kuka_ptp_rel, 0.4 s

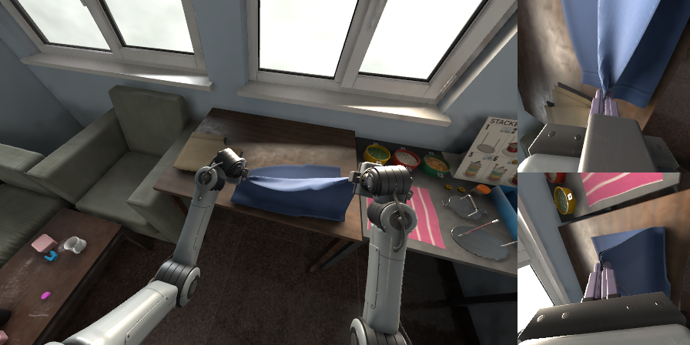R joints 35 -1 -6 94 -12 -90 -74, 683 -176 995, 62 3 -78, -78 -3 -62, 4. L joints 30 0 3 87 -33 -91 -59, 650 234 879, 42 2 -91, -91 -3 -42, 5. Torso joints 378. Base. Head 18 52. Camera 231 23 1504, 58 19 -79, 31 -95 0

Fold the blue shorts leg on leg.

R: PTP_REL {A1 -3.57, A2 2.36, A3 3.38, A4 6.09, A5 -0.17, A6 -2.86, A7 0.17}
R: GRIP(0.0)
L: PTP_REL {A1 1.69, A2 -1.51, A3 -4.39, A4 -2.81, A5 0.03, A6 1.22, A7 0.58}
L: GRIP(0.0)
SET_base({forward 8.0, left -3.5, turn_left 4.27})
